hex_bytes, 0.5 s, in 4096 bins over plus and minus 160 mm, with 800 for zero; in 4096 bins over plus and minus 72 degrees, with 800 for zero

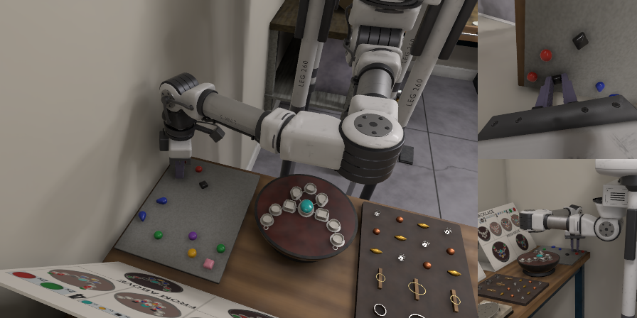R -143 566 527, -13 99 -2, 15 0 -99, 17. Camera 590, 1 71 71, 100 -1 0

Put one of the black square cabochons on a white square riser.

AADA5E4D47C47FA663E0C
